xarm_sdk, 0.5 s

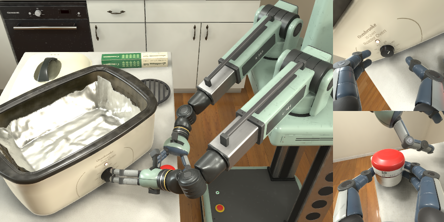R 492 378 35, 29 92 -28, 95 -30 1, 55, tips 0 -36 145, 12 36 146, -12 36 146. L 620 412 94, 77 -47 -43, -63 -50 -59, 77, tips 0 48 145, 12 -46 147, -12 -46 146. Camera 511 1071 921, -2 -75 -66, -100 2 1
right.set_servo_cartesian([491.5, 377.6, 34.9, 178.8, -73.9, 73.6])
right.set_gripper_position(370)
right.move_thumb(0.0, -35.9, 144.9)
right.move_index(11.5, 36.0, 146.3)
right.move_middle(-11.5, 36.2, 146.3)
left.set_servo_cartesian([620.0, 412.4, 93.8, -126.0, -43.1, -94.7])
left.set_gripper_position(518)
left.move_thumb(0.0, 47.6, 145.4)
left.move_index(11.5, -46.2, 146.5)
left.move_middle(-11.5, -46.4, 146.5)

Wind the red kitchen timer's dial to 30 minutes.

right.set_servo_cartesian([491.5, 377.7, 35.1, 178.8, -73.9, 73.7])
right.set_gripper_position(271)
right.move_thumb(0.0, -3.4, 134.1)
right.move_index(11.5, 10.0, 139.5)
right.move_middle(-11.5, 10.2, 139.5)
left.set_servo_cartesian([559.0, 395.3, 113.6, -165.8, -25.3, -56.7])
left.set_gripper_position(521)
left.move_thumb(0.0, 47.9, 145.3)
left.move_index(11.5, -46.3, 146.3)
left.move_middle(-11.5, -46.7, 146.4)
